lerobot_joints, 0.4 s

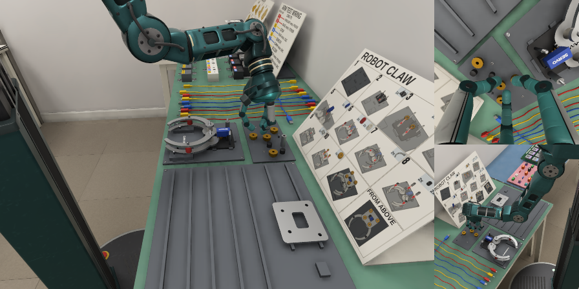R joints 7 15 77 -40 -91 -90, 452 -118 59, 0 0 -100, 14 99 0, 22, tips 0 -19 153, 17 10 152, -17 10 153. Torso joints 811. Base. Camera 17 -581 446, 43 69 -58, 84 -54 -2
{"j1.pos": 7.2, "j2.pos": 14.7, "j3.pos": 76.8, "j4.pos": -39.9, "j5.pos": -91.4, "j6.pos": -90.4, "grip.pos": 15, "thumb_x.pos": 0.0, "thumb_y.pos": -19.3, "thumb_z.pos": 152.5, "index_x.pos": 16.9, "index_y.pos": 9.7, "index_z.pos": 152.4, "middle_x.pos": -17.1, "middle_y.pos": 9.9, "middle_z.pos": 153.0, "t1.pos": 811.1, "forward.pos": 0.0, "left.pos": 0.0, "turn_left.pos": 0.0}

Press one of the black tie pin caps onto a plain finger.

{"j1.pos": 11.4, "j2.pos": 20.5, "j3.pos": 62.0, "j4.pos": -40.2, "j5.pos": -83.7, "j6.pos": -85.6, "grip.pos": 15, "thumb_x.pos": 0.0, "thumb_y.pos": -19.3, "thumb_z.pos": 152.5, "index_x.pos": 17.0, "index_y.pos": 9.7, "index_z.pos": 152.7, "middle_x.pos": -17.2, "middle_y.pos": 9.8, "middle_z.pos": 153.0, "t1.pos": 811.1, "forward.pos": 0.0, "left.pos": 0.0, "turn_left.pos": 0.0}
